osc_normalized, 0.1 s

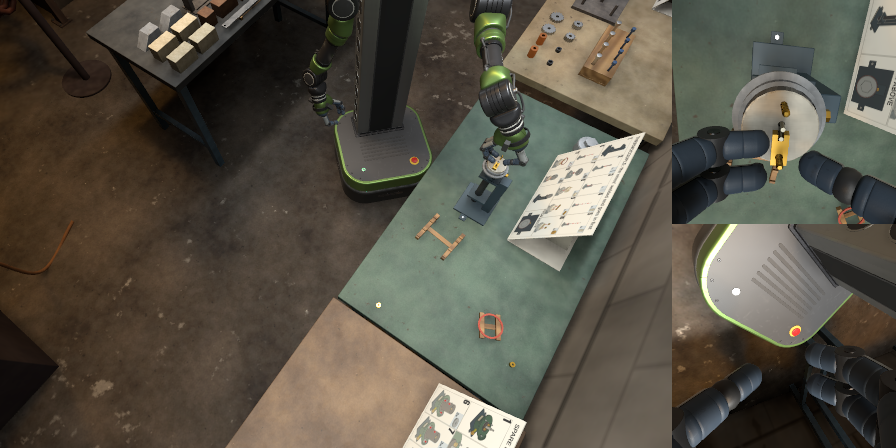R 100 -253 644, -4 54 -84, -72 57 40, 29, tips 0 -24 145, 12 23 147, -12 23 146. L 651 132 1019, 5 5 -100, 71 70 8, 18, tips 0 18 129, 12 -17 130, -12 -17 130. Base. Camera 1198 -442 2042, -40 6 -92, 18 98 -2

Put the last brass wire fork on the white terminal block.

[0.000, 0.000, 0.000, 0.000, 0.000, 0.000, 0.54, 0.000, 0.000, 0.000, 0.000, 0.000, 0.000, 0.000, 0.000, 0.000, -0.010, 0.105, 0.014, -0.007, 0.000, 0.021, 0.71, 0.000, 0.000, 0.000, 0.000, 0.000, 0.000, 0.000, 0.000, 0.000, 0.000, 0.000, 0.000]
